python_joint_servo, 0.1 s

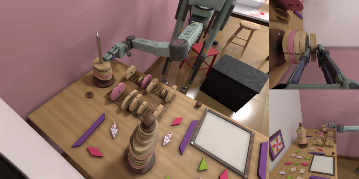R joints 1 89 108 111 3 -102 -17, 727 -410 136, 98 -18 -2, 1 -1 100, 21. Torso joints 593. Base. Camera 1310 16 695, -61 -24 -76, -43 90 6
arm.servo_j([0.010, 1.561, 1.891, 1.936, 0.048, -1.776, -0.298])
arm.gripper.move(0.021)
torso.move(0.593)
base.move(0.000, 0.000, 0.000)

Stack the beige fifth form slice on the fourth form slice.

arm.servo_j([0.016, 1.557, 1.889, 1.984, 0.051, -1.831, -0.293])
